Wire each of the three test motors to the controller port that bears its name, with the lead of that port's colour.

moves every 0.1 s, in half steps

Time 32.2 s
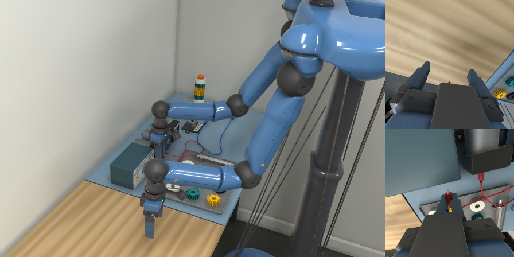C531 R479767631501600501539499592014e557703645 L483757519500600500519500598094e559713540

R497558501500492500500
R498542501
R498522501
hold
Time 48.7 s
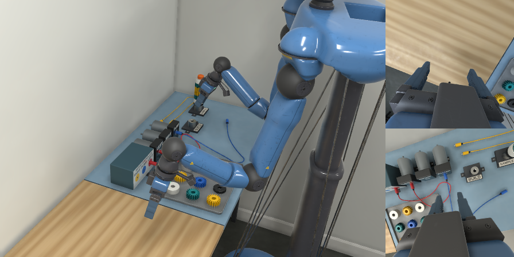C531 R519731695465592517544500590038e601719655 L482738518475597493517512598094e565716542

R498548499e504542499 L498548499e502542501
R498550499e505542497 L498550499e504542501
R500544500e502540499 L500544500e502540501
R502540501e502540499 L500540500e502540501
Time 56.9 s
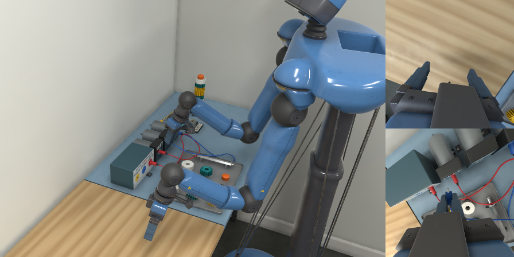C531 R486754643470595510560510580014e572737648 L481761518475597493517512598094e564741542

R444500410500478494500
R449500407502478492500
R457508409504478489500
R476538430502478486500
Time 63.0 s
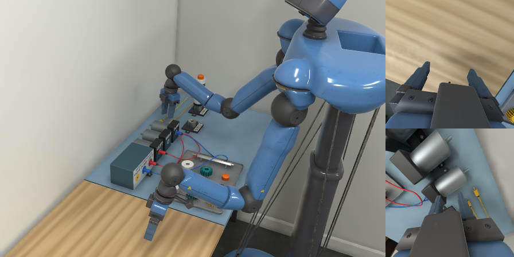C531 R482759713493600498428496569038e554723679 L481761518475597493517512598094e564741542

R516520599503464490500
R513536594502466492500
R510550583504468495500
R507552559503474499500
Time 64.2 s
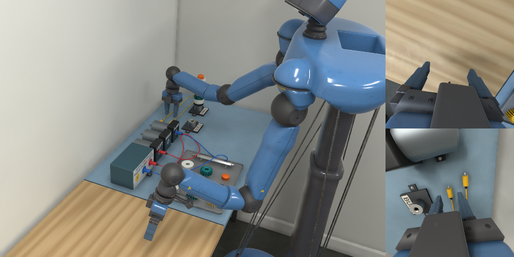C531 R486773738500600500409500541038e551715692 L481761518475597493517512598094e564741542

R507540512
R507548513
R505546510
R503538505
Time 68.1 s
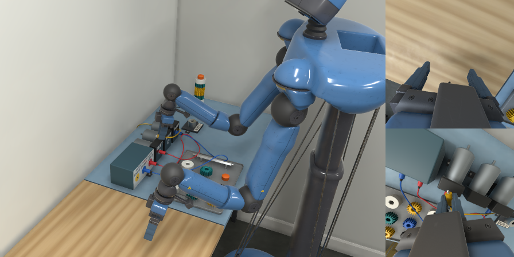C531 R478757655483598501477495597014e561732653 L481761518475597493517512598094e564741542

R490500388490528499500
R490500388490528497500
R490500390491528495500
R490502390492530493500
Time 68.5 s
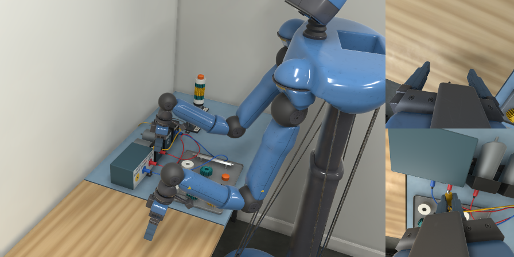C531 R476757630485599498499502600014e557729644 L481761518475597493517512598094e564741542

R492510391494530492500
R493520393497528491500
R495540406498528487500
R495560427500528485500
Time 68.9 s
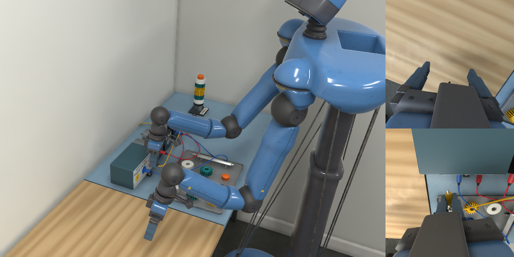C531 R474762607493600499521503598014e551723634 L481761518475597493517512598094e564741542

R488568459502526488500
R477564485500520492500
R468544496499514498500
R466522500
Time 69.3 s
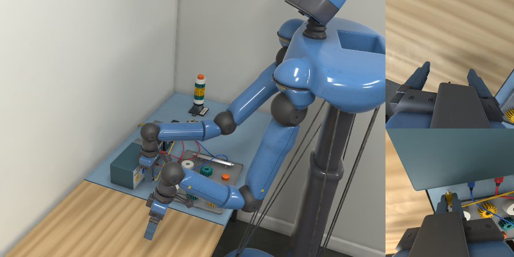C531 R470776604501600502535498594014e544716630 L481761519475597493517512598094e564741542

R477506499498504501500
hold
R496496493
hold
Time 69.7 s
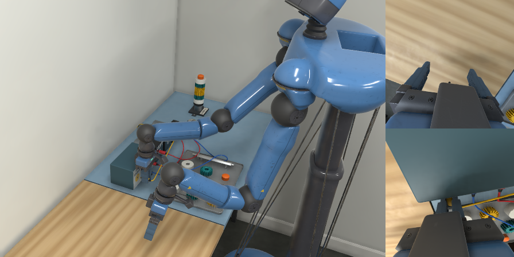C531 R468777604501600502536498593014e542714630 L481761518475597493517512598094e564741542

R494498492
R486498491495502503500
R480496492493502504500
R475496494
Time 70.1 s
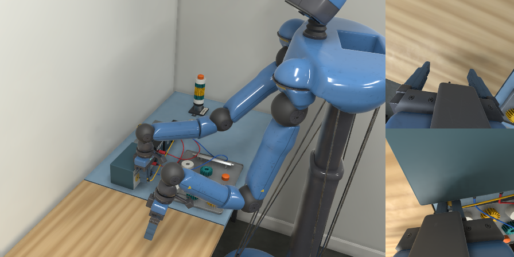C531 R466777604500600500536500593014e541713631 L481761518475597493517512598094e564741542

R474496496
R473496498
R470496501
R465496504
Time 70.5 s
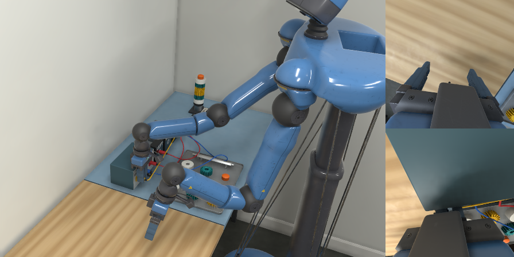C531 R463777605502600499536500593014e536708630 L482760518475597493517512598094e564741542

R460496507
R465496504
hold
hold
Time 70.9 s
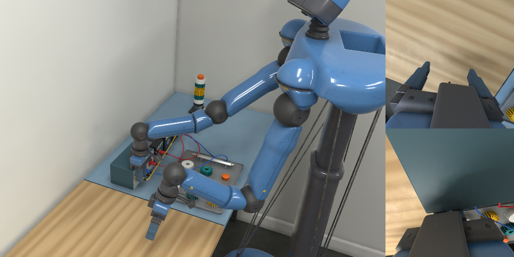C531 R462777605503600499536500593014e534705630 L483760518475596493517512598094e565741541

hold
R482498497
R496498492
R499496491
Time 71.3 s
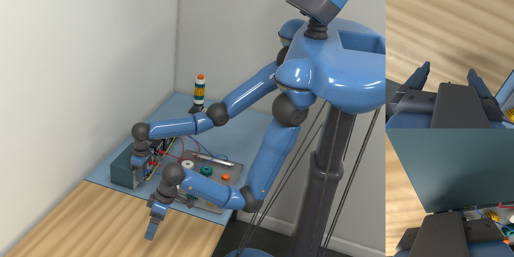C531 R462777605501600500536500593014e537709630 L481761518475597493517512598094e564741542

hold
R498496493
hold
R496496493498502501524
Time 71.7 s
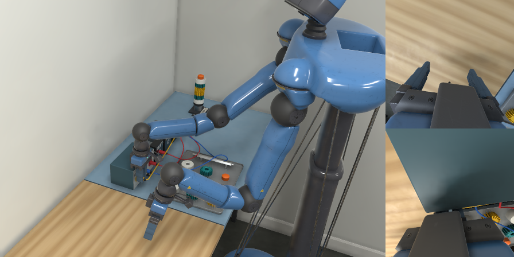C531 R462777605500600500536500593014e538710631 L481761519475597493517512598094e564741542

hold
R496496493
hold
hold
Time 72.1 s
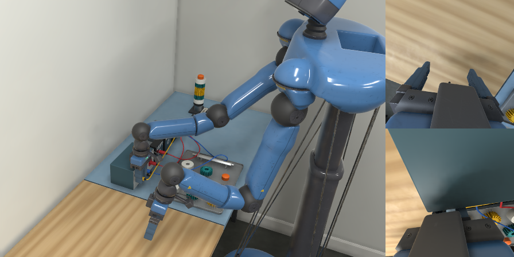C531 R462777604500600499536501593032e537709630 L481761518475597493517512598094e564741542

hold
hold
hold
hold
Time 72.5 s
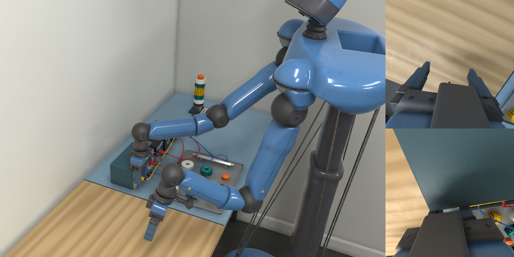C531 R462777604500600498536502593038e537709630 L481761518475597493517512598094e564741541

hold
hold
hold
hold
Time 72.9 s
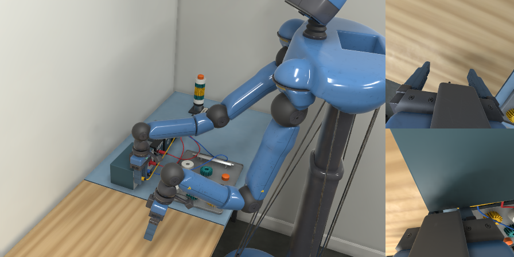C531 R462777604500600498537502593038e537709630 L481761518475597493517512598094e564741542

R509486517501498502500
R517472539501498504500
R531470562500496506500
R542470580501494509500
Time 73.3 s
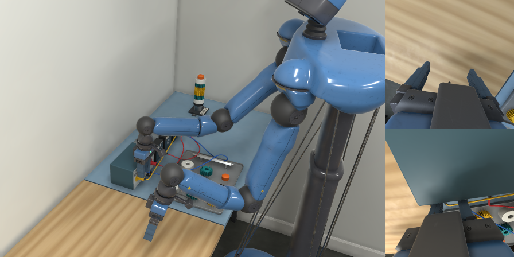C531 R465772612496600499535502594038e544718635 L481761518475597493517512598094e564741542

R548472588501492509500
R548474590501492509500
R547478592504494507500
R547480592504494507500
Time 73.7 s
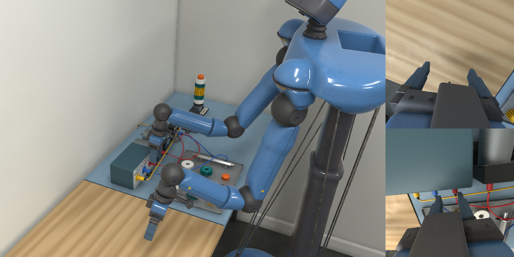C531 R474767629490599499530504595038e558730645 L481761518475597493517512598094e564741542

R545478591501492509500
R541478592501492509500
R533480596501494509500
R526484600501494509500
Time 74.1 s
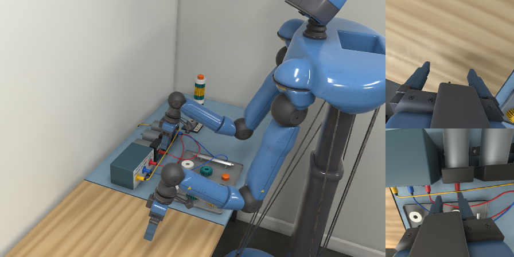C531 R484762652482598500524505597038e568736653 L481761518475597493517512598094e564741542

R515486601501494509500
R506486602501494509500
R496488601501494509500
R485490602501494511500
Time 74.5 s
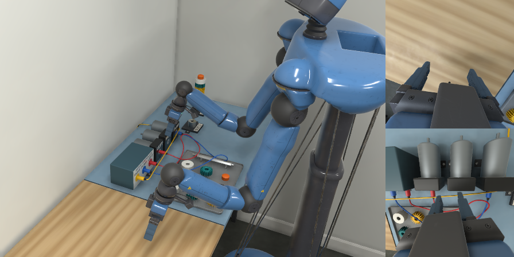C531 R486759674475597499519506598038e571736660 L481761518475597493517512598094e564741542

R473494601501494511500
R467498599501494509500
R462498597501494509500
R459496594501494511500
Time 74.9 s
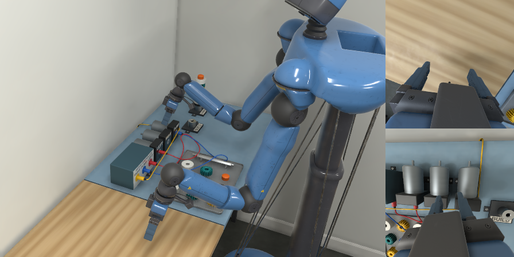C531 R479758696468595497513507599038e566733669 L481761518475597493517512598094e564741542

R457498593501494511500
R458500596501494511500
R459502594501494511500
R460504590499494510500
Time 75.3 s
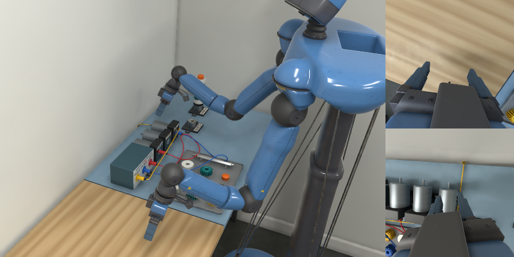C531 R471758715462592496508508599038e559726680 L481761518475597493517512598094e564741542

R467510572500496508500
R477512547501498504500
R489508522
R496502505501500502500
